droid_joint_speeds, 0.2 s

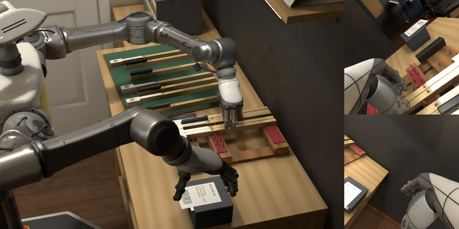R joints 47 128 -35 123 111 -54 25, 471 -513 287, 0 0 -100, 100 0 0, 104, tips 9 -10 133, 25 112 135, 7 113 135, -11 113 131. L joints 82 31 -62 82 99 -63 -27, 686 -68 87, 4 -1 -100, -1 100 -2, 18, tips 16 -33 134, 25 -67 135, 7 -67 135, -11 -43 70. Torso joints 592. Base. Camera 228 -1284 1152, 17 76 -63, 97 -23 -1

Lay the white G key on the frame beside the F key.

[0.01, -0.01, 0.04, -0.01, 0.01, -0.04, 0.00, 0.00, 0.000, 0.000, 0.000, 0.000, 0.000, 0.000, 0.000, 0.000, 0.000, 0.000, 0.000, 0.000, 0.03, 0.32, 0.07, 0.31, 0.14, -0.08, 0.15, 0.83, 0.000, 0.000, 0.000, 0.000, 0.000, 0.000, 0.000, 0.000, 0.000, 0.001, 0.001, 0.005, -0.011, 0.000, 0.000, 0.00]
